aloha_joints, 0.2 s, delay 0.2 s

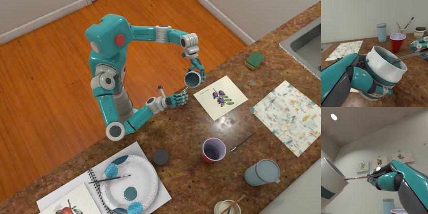R joints 50 62 -52 122 -61 -52 150, 417 -159 199, 89 44 10, 14 -47 87, 0, tips 9 29 81, 14 33 83, 3 33 83, -8 33 80, -18 34 72. L joints 94 11 -52 67 80 -70 48, 442 -67 182, -20 -64 -74, -95 30 0, 63, tips 8 7 81, 14 -70 82, 2 -68 83, -8 -69 81, -19 -69 67. Torso joints 327. Camera 391 -631 1028, -7 43 -90, 99 17 0
[1.633, 0.192, -0.910, 1.166, 1.388, -1.216, 0.836, 1.00, 0.008, 0.007, 0.081, 0.014, -0.070, 0.082, 0.002, -0.068, 0.083, -0.008, -0.069, 0.081, -0.019, -0.069, 0.067, 0.869, 1.085, -0.904, 2.136, -1.067, -0.910, 2.620, 0.00, 0.009, 0.029, 0.081, 0.014, 0.033, 0.083, 0.003, 0.033, 0.083, -0.008, 0.033, 0.080, -0.018, 0.034, 0.072, 0.327]

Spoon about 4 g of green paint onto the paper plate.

[1.634, 0.192, -0.909, 1.165, 1.389, -1.217, 0.836, 0.79, 0.013, -0.046, 0.072, 0.013, -0.040, 0.084, 0.002, -0.052, 0.082, -0.008, -0.063, 0.082, -0.019, -0.069, 0.067, 0.883, 1.102, -0.904, 2.149, -1.031, -0.893, 2.591, 0.00, 0.009, 0.027, 0.081, 0.014, 0.035, 0.083, 0.003, 0.035, 0.083, -0.008, 0.036, 0.081, -0.018, 0.038, 0.072, 0.327]
